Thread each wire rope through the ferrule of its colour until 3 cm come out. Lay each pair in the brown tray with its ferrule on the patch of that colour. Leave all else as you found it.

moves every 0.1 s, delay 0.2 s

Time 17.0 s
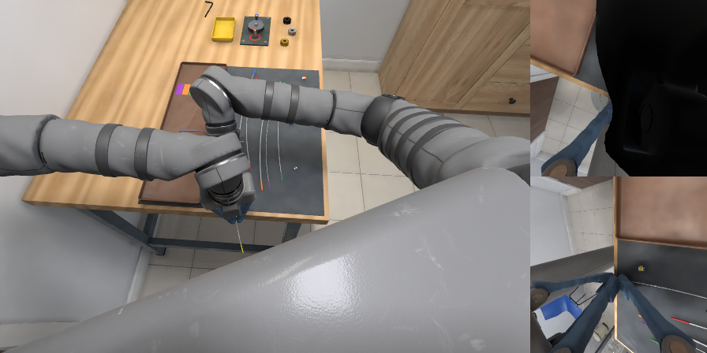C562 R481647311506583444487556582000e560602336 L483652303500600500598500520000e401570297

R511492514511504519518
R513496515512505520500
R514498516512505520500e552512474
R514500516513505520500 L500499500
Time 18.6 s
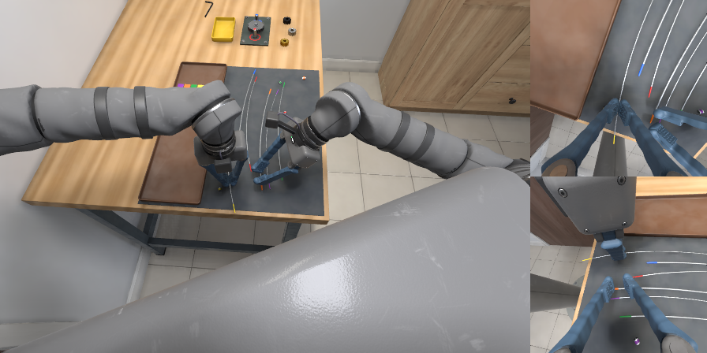C562 R495644327437577489482499598018e612607302 L477648330499600502599500516000e402563299

L488501548503504500500
L482503535503504500500
L478506520e490503495
L480506508e488504493
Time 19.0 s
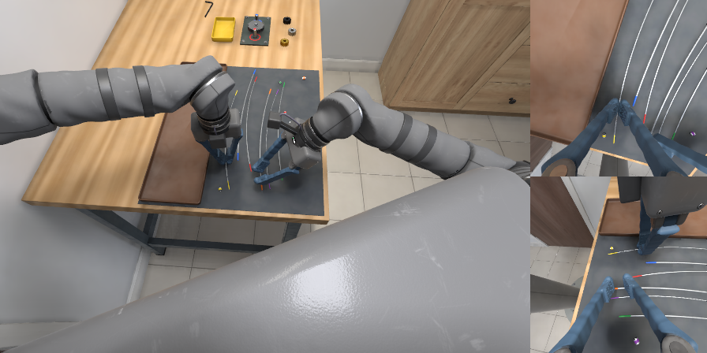C562 R496644327437577489482499598018e612607302 L472649345500600505599500511000e404562301

L488504502501501500500e492504495
hold
hold
hold
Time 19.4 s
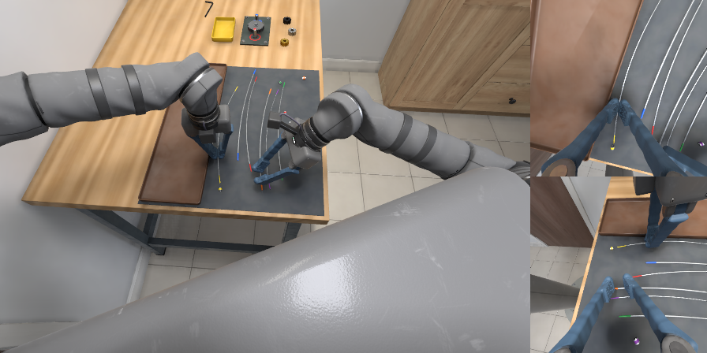C562 R496644327437577489482499598018e613607301 L468650346500600506600500510000e401563299

hold
L500500498
L500501496501500501500
L501501495
L501501495
L501501496501500500500
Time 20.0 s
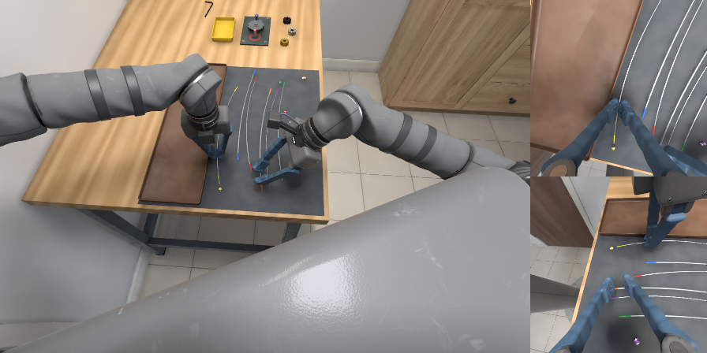C562 R495644327437577489482499598018e612607302 L468650345499600507600500510000e401563299

hold
hold
hold
hold
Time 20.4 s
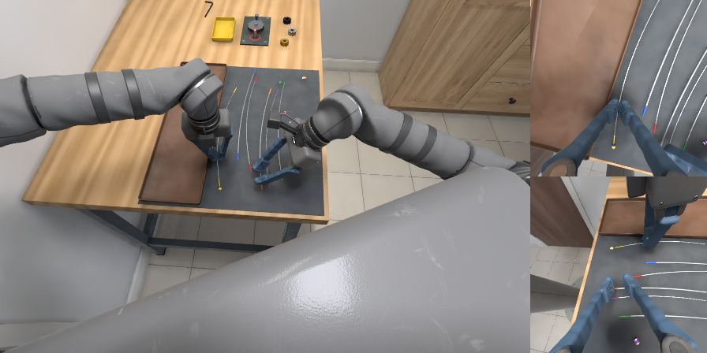C562 R495644327437577489482499598018e612607302 L469650345499600507600500510000e400563298

hold
L500500499
L500501497
L500501496
L501501495
L501501495
